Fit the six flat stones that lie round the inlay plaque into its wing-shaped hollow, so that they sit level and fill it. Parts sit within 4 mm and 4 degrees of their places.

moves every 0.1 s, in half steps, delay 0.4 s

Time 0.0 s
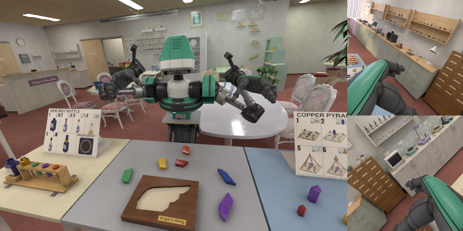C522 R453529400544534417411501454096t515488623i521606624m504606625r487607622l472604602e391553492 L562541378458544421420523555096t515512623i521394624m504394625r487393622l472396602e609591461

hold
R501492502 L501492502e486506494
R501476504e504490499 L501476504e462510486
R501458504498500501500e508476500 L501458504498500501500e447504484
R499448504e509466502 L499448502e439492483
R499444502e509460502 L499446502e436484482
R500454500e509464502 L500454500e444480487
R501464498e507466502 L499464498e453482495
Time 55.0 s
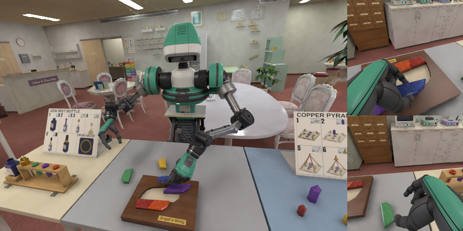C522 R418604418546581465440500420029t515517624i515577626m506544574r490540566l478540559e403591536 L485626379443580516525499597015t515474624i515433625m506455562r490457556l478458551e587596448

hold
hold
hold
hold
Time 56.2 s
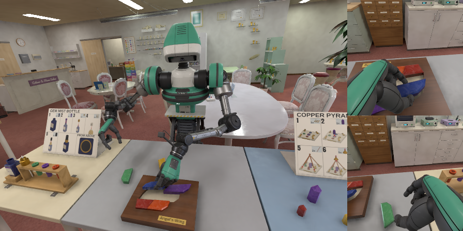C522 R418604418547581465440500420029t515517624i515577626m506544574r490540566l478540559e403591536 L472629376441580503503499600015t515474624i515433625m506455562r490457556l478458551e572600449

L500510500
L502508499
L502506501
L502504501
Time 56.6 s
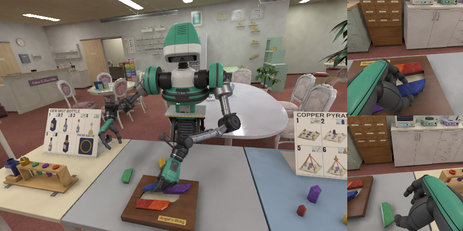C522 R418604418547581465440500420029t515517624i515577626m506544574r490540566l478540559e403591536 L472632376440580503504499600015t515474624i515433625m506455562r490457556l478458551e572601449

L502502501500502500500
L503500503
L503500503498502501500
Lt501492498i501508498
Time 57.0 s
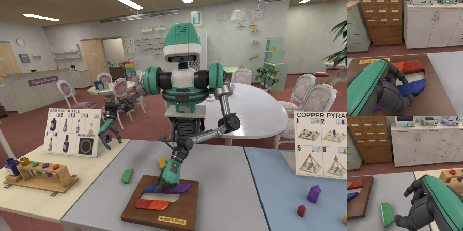C522 R418604417547581465440500420029t515517624i515577626m506544574r490540566l478540559e403591536 L473634376440580503504499600015t515474624i515433625m506455562r490457556l478458551e572601450

L501500502500502500500t500497500i500503500
Lt500501500i500499500
L500500500t500501500i500499500
Lt500502500i500499500
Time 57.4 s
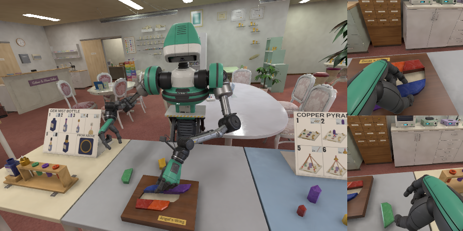C522 R418604417547581465440500420029t515517624i515577626m506544574r490540566l478540559e403591536 L473634376440580503505500600015t515474624i515433625m506455562r490457556l478458551e572601450

Lt500503500i500498500
hold
Rt500498500i500502500
R502500499501498502500t500492500i500507500 L500496500
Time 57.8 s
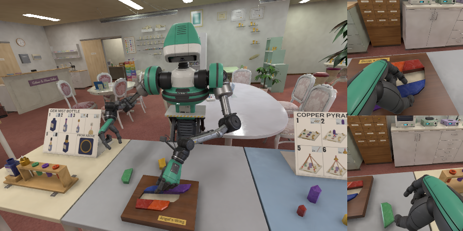C522 R418604418547581465440500420029t515517624i515577626m506544574r490540566l478540559e403591536 L473634376440580504506500600017t515475624i515431625m506455562r490457556l478458551e572601450

R503502497503496503500t500487500i500513500 L501490502
R506508492507494510500t500483500i500516500 L502476501t500501500m500501503r500501502l500501501
R509514489511488517500t500482500i500517499 L508464500i500499500m500501506r500503503l501502505e512490490
R512518486515484523500t500487500i500512499 L525454501500498500500t500502500i500498500r500502506l500501504e527490492
R514520485516482525500 L545448505500496500500m500500506r500501504l500501503e543492498
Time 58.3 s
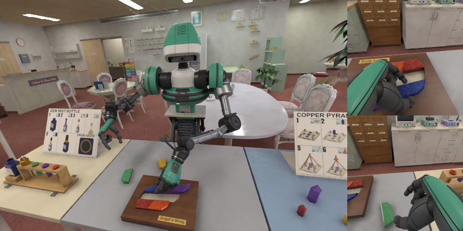C522 R419604417546582466441500420035t515512624i515581626m506544574r490540566l478540559e403591536 L473634376440580504506499600020t515477624i515429625m506455562r490457556l478458551e572601450

R516522485516482526500 L568448511500494500500m500500506l500501504e561494507
R516522485515482529500 L585448512500494500500r500500502l501501504e572490512
R516522485513482530500 L593450512500494500500r500500502l501500504e578486516
R516522485513480530500 L594450514502494501500m500500502r500500502e579482518
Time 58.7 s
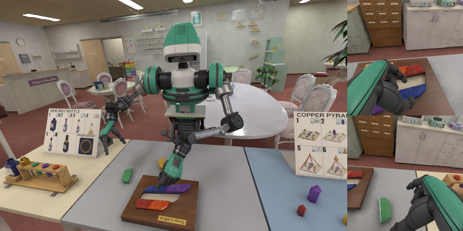C522 R420608415538590477448500414065t515492624i514601625m506544574r490540566l478540559e399587530 L477626377440580503505500600022t515479624i515428625m506456568r490460560l478460555e575600449

R516524483511480530500 L594450514502492501500r500500502e579476520
R516524483511482530500 L595450511500492500500r500500502
R518524484509482531500 L595450511500494500500r500500502
R519524486509480531500 L596450513500494500500
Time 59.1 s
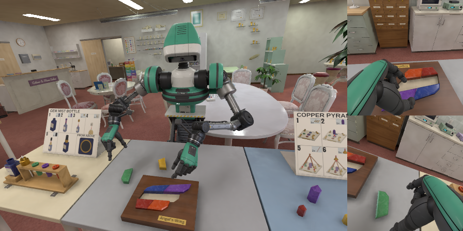C522 R423613413520598491460500408066t515492624i514602625m506544574r490540566l478540559e397585520 L494615379440580500500500600023t515479624i515427625m506456573r490460563l479461559e590598451

R517524487507480531500 L596450513502494499500
R517524487505482532500 L594452514502494499500
R517526489505482532500 L591456512501492502500
R517526487503482532500 L587460512501492502500
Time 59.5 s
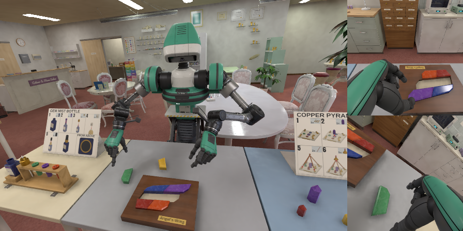C522 R426619409498600501474500403066t515492624i514602625m506544574r490540566l478540559e400587511 L514605382440580496494500600023t515479624i515427625m507456574r490460566l479461560e606592457

R517526487503480532500 L569470509
R519528488503480530500 L548482507500498500500
R517530489501482531500 L526492503
R516532489498482530500
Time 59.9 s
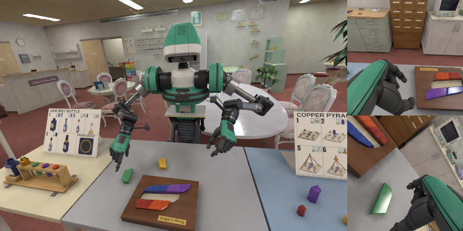C522 R428624407475597503487500401066t515492624i514602625m506544574r490540566l478540559e403589504 L534595384440579493488500599023t515479624i515427625m507456574r490460566l479461560e622582465

R512528492499486523500
R507522494498490515500
R503512497498494509500 L501500502
R502506499
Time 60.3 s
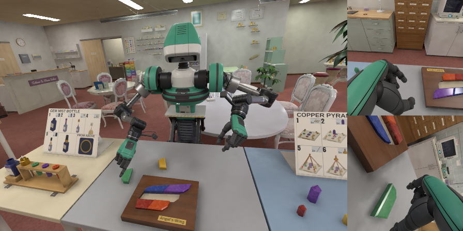C522 R431630404453588500501500400066t515492624i514602625m506544574r490540566l478540559e406592500 L543592386440579492487500599023t515479624i515427625m507456574r490460566l479461560e630572471

hold
hold
hold
R496506501502502499500
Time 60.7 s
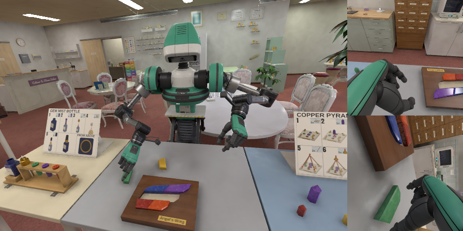C522 R432633402444583496508500400066t515492624i514602625m506544574r490540566l478540559e408593499 L543592386440579492487500599023t515479624i515427625m507456574r490460566l479461560e630572471

R494512502t500501500
R496516501499502498500t500505501i501495501m500500499
R498518501t500502500i501498500m499500500
R500518500t500503501i500497501m500500499
R500518500t500508501i500494501m500500498r500500498l501500498
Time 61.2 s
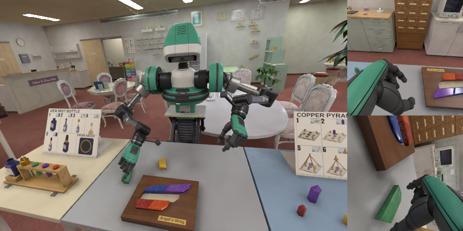C522 R432634403444583497507501400066t515492624i514602625m506544574r490540566l478540559e408593499 L543592386440579492487500599023t515479624i515427625m507456574r490460566l479461560e630572471

R500514500t500504500i500495500m500500501r500500501l501500501
R500510500t500507499i500494499m500500501r500500501
Rt500498500i500501500r500500501l500500501
Rt501503502i500496502m500500498r500500498l500500498
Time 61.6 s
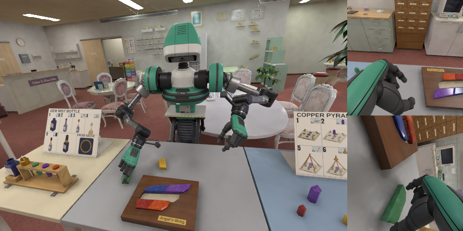C522 R432638403445583497506500400061t515495625i515599626m506544574r490540566l478540559e409594499 L543592386440579492487500599023t515479624i515427625m507456574r490460566l479461560e630572471

Rt502509502i501491502m500500497r500500497
Rt501511502i501489502m500500497r500500497l501500497
Rt501510501m500500497r500500497
Rm500500497r500500497l501500498
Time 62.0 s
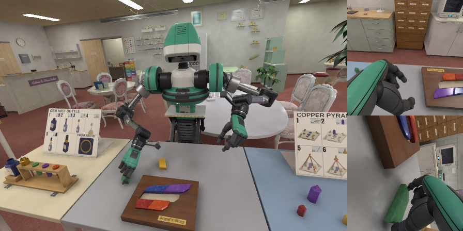C522 R431640403445583497506500400057t514498625i515596626m506544574r490540566l479539560e409595500 L543592386440579492487500599023t515479624i515427625m507456574r490460566l479461560e630572471

Rm500500497r500500497l500500498
R500498500m500500497r500500497l500500498
R500490500m500500497r500500497l500500498
R502476499
R503464497500498500500t499509501m500500497r500501498l500501498
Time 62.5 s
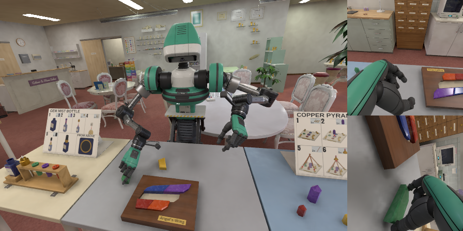C522 R431640403445583496506500400055t515499626i515595627m506544569r490540562l479540556e409595500 L543592386440579492487500599023t515479624i515427625m507456574r490460566l479461560e630572471

R508460493500492500500
R517464489500486500500e490484488
R530474483500476500500m500501498r499501499l500501499
R539484476500470500500
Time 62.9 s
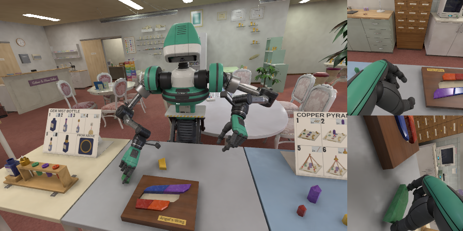C522 R432638403445583496506500400055t515499626i515594627m506544566r491540559l479540553e409595500 L543592386440579492487500599023t515479624i515427625m507456574r490460566l479461560e630572471

R546490472500464500500
R546494472500462500500r500501499
R546494472500462500500
R545494470499464498500
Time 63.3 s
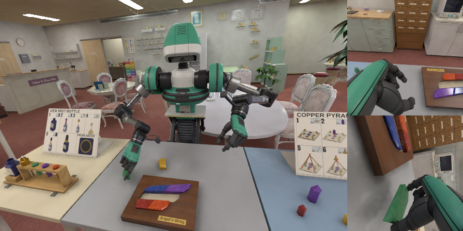C522 R434632401445583492514500401055t515499626i515594627m506544564r491541558l479541552e407592497 L543592386440579492487500599023t515479624i515427625m507456574r490460566l479461560e630572471

R545494470499464498500
R545494470499464498500
R545492470498462499500
R546494472500462500500
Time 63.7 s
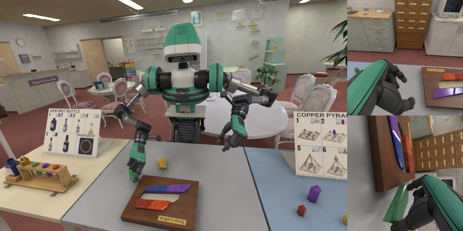C522 R444630394448583479539500408056t515499626i515594627m506545562r490542557l478541551e408591494 L543592386440579492487500599023t515479624i515427625m507456574r490460566l479461560e630572471

R544494472500462500500
R543494470499462498500
R543494468499464498500
R545494470499464498500
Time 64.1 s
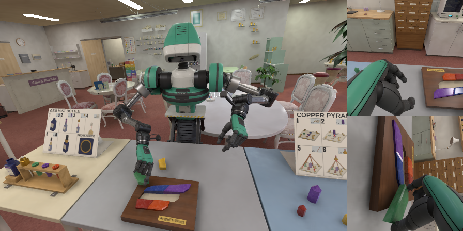C522 R455629386458583464565500424056t515499626i515594627m506545562r490542556l478541551e410589490 L543592386440579492487500599023t515479624i515427625m507456574r490460566l479461560e630572471

R543494470500462500500
R543494470500462500500
R543492468499464498500
R543494468499464498500
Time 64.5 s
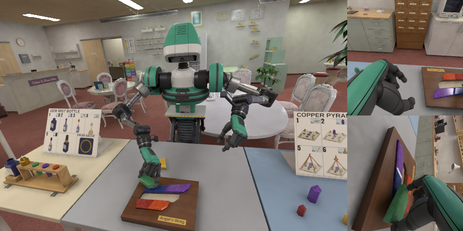C522 R465628380469583454583500444056t515499626i515594627m506545562r490542556l478541551e412586483 L543592386440579492487500599023t515479624i515427625m507456574r490460566l479461560e630572471

R541498469500464500500
R539500472500466500500
R533502478500472500500
R523502485500480500500
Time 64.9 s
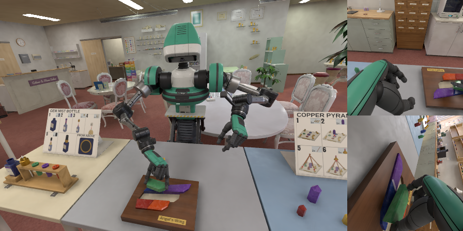C522 R475627373482583447595500469056t515499626i515594627m506545562r490542556l478541551e416583475 L543592386440579492487500599023t515479624i515427625m507456574r490460566l479461560e630572471

R510502493498490501500
R504500499
hold
hold
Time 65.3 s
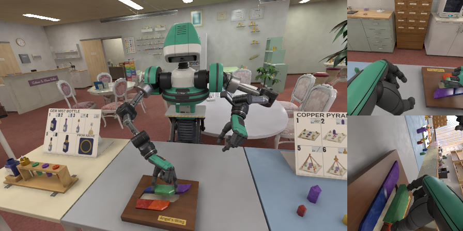C522 R484627367496583445600500492056t515499626i515594627m506545562r490542556l478541551e425581467 L543592386440579492487500599023t515479624i515427625m507456574r490460566l479461560e630572471

hold
R502504499503498497500
R501510498505498494500
R502516499
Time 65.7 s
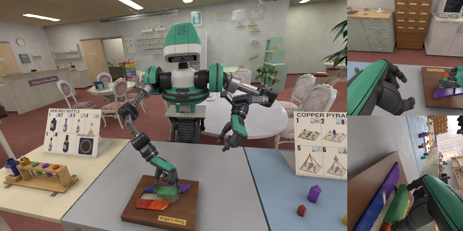C522 R485628366498583444600500497056t515499626i515594627m506545562r490542556l478541551e427581466 L543592386440579492487500599023t515479624i515427625m507456574r490460566l479461560e630572471

R502518499502500499500
R500516500
R501514502
R501512502
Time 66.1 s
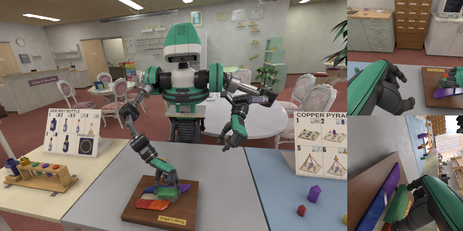C522 R486629365500584446600498497056t515499626i515594627m506545562r490542556l478541551e428582466 L543592386440579492487500599023t515479624i515427625m507456574r490460566l479461560e630572471

R502508501
R502504501
R505502503500502500500t500507501i499493501r500501499e498494499
Rt500502500i500498500r500501500
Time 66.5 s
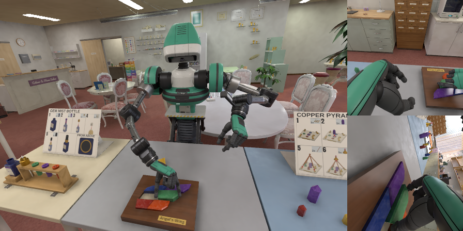C522 R486633365500584446600498497056t515499626i515594627m506545562r490542556l478541551e430583466 L543592386440579492487500599023t515479624i515427625m507456574r490460566l479461560e630572471

R500498500t500499500i501500500r500499500
Rt499500500i501501500r500499500
R501502502t500501500
Rt500501500
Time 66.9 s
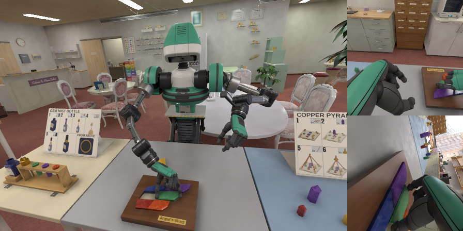C522 R487635365500585447600498497056t515499626i515594627m506545562r490542556l478541551e430583466 L543592386440579492487500599023t515479624i515427625m507456574r490460566l479461560e630572471

Ri500499500
R500498500
R500496500
R500490500
R501478502t501501501
R499468504502500499500t501496499i499501499m500499512r500499510l501498508
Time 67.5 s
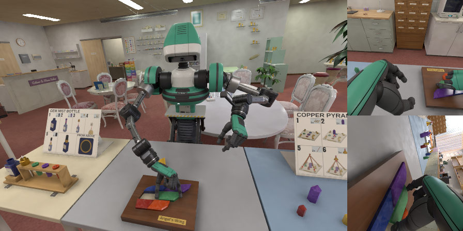C522 R487635366500584446600498497057t514498625i516595627m506545562r490542556l478541551e430583466 L543592386440579492487500599023t515479624i515427625m507456574r490460566l479461560e630572471

R496466516510498499500i499496499
R493472527519496501500t500495499i499492499
R491484538525494501500i500491499
R489496547532494501500i500490500
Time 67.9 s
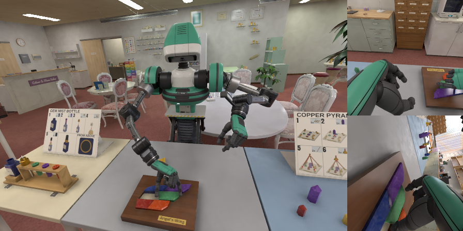C522 R487632366500584447600498497057t515498626i516594627m506545563r490541556l478541551e429582465 L543592386440579492487500599023t515479624i515427625m507456574r490460566l479461560e630572471

R488500552535494500500t500507501i500498501
R489502553537494499500t500501500i500498500
R487504554538494501500t500505500i500498500
R489504553538492501500t500508499i500498499
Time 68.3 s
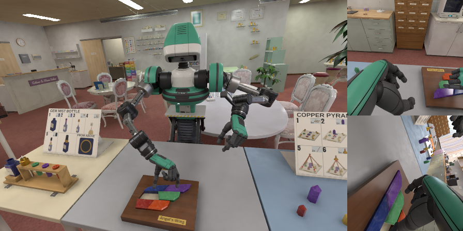C522 R485627373501591459600499499057t515493624i515586625m506544574r490541566l479539559e427579465 L543592386440579492487500599023t515479624i515427625m507456574r490460566l479461560e630572471

R489504553538492501500t500510500i500498500
R489504553539494503500t500509500
R489506553537494504500t500510500
R489506553537492504500t500502500i501495500m500500499r500500499
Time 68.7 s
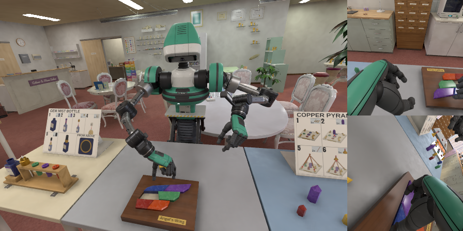C522 R482628385502599484600499504051t515497625i515582626m506544574r490541566l479539559e426577465 L543592386440579492487500599023t515479624i515427625m507456574r490460566l479461560e630572471

R489506555539492505500t500498500i500500499m500499500r500499500e508494491
R491506553537494506500t500501500i500501500m500500501e510494491
R491508553537494506500m500500501
R491508553537492506500t500503499
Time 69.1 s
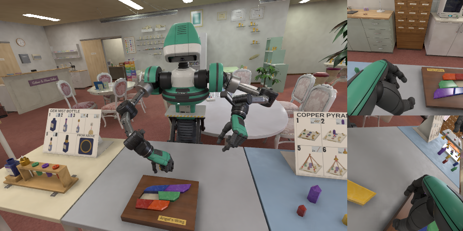C522 R480629397500599511600499508037t515510625i515580626m506544574r490541566l479539559e427577464 L543592386440579492487500599023t515479624i515427625m507456574r490460566l479461560e630572471

R489512553535492506500t500499500i500499500r500501500
R490512551533494505500t500504500i500494500m500500499r500501499
R493512540526496505500t500502500i500500499r500501500
R495512526518496505500t500505500i500497500
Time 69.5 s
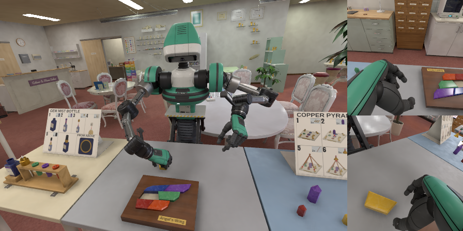C522 R478630408496594534599500513037t515510625i515581625m506544575r490540566l479539559e429576463 L543592386440579492487500599023t515479624i515427625m507456574r490460566l479461560e630572471

R498508515511498503500t500500499i500503500
hold
Rt500499500m500500501
R500500500
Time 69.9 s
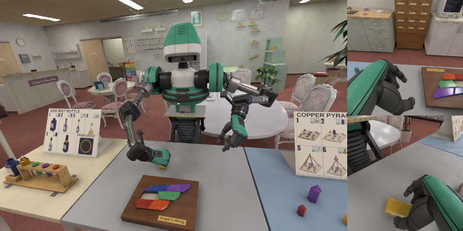C522 R475633420490583555598500517033t515513625i515578625m506544574r490541566l479539559e431579463 L543592386440579492487500599023t515479624i515427625m507456574r490460566l479461560e630572471

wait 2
R501506502499500498500
R501512502t500501500
R501516502t500506500i500495500m500500499r500500499
R500518500498500501500t500503500i500498500r500499500
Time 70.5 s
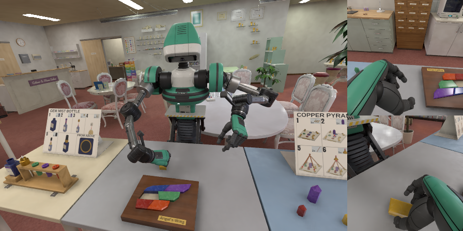C522 R475634421489581558598501518034t515513624i515580625m506544575r490541566l479539559e432579462 L543592386440579492487500599023t515479624i515427625m507456574r490460566l479461560e630572471

R500518500t500502500i500498500
R500516500t500506499i500494499m500500499r500500499l500500499
R500512500t500504500i500495500m500500501r499500500l500499500
R500508500t500509500i500490500m500500501
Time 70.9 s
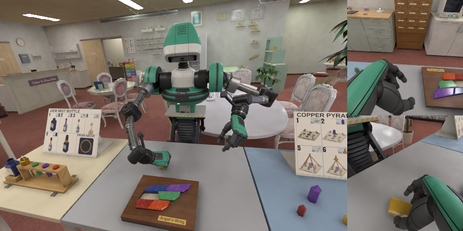C522 R475636421490581558598500518032t515515624i515579625m506544575r490541566l479539559e433580463 L543592386440579492487500599023t515479624i515427625m507456574r490460566l479461560e630572471

R500504500t500501500i500498500r500500501l500500501
Rt500506499i501494499m500500498r500501499l500501499
Rt500511498i501491498m500500497r500500497l501500497
Rt500512498i501490498m500500497r500500497l501500497
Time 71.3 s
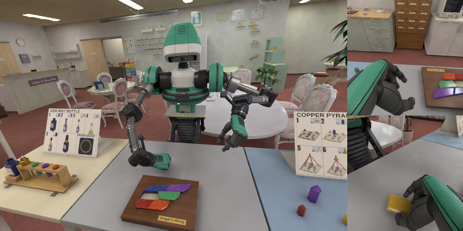C522 R475639421489581557598500518023t515520624i515573625m506543573r490540565l479539559e434581463 L543592386440579492487500599023t515479624i515427625m507456574r490460566l479461560e630572471

Rt500513497i501488497m500500497r500500497l501500497
Rm500500497r500500497l500500497
Rm500500497
R500496500m500500497r500500497l500500498
